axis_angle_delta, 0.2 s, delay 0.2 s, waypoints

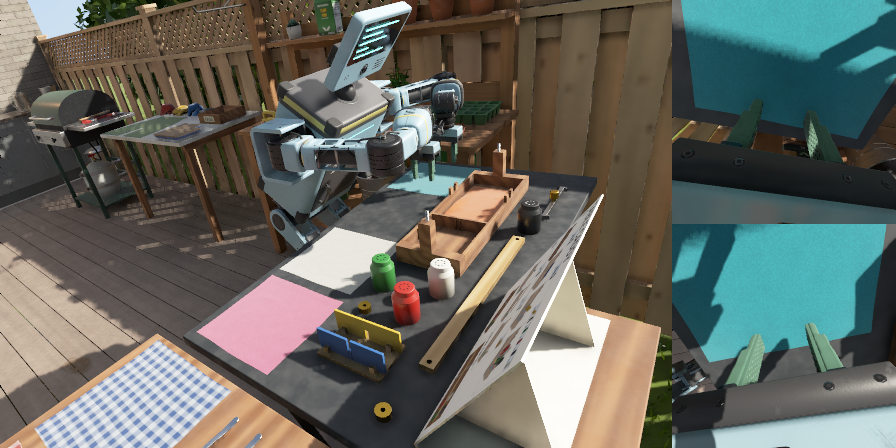R 348 105 845, 0 -1 -100, 100 0 0, 50. L 349 278 844, -1 0 -100, -100 0 1, 50. Base. Camera 1027 -1084 1425, -61 64 -47, 77 61 -17

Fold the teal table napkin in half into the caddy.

right position: 0.2 -0.1 -2.8; rotation: -0.84 0.52 -0.11 0.1
left position: 0.3 -0.1 -2.7; rotation: -0.32 -0.94 -0.09 0.5
base: 0.0 0.0 0.0
